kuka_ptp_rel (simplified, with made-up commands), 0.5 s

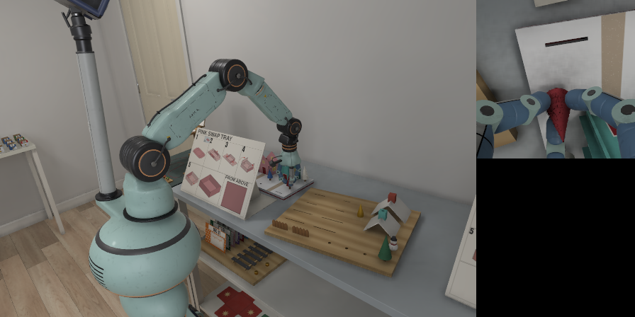R joints 6 49 85 7 40 -62, 571 -43 51, 3 7 -100, 63 77 7, 17, tips 0 -14 146, 16 9 146, -15 9 146. Torso joints 306. Base. Camera -400 -899 701, 59 72 -38, 74 -66 -10

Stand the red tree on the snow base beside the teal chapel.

PTP_REL {A1 0.01, A2 0.28, A3 -0.14, A4 0.03, A5 -0.13, A6 -0.04}
GRIP(2.7)
SET_index({index_x 1.6, index_y 0.7, index_z 1.0})
SET_middle({middle_x -1.8, middle_y 0.9, middle_z 1.0})
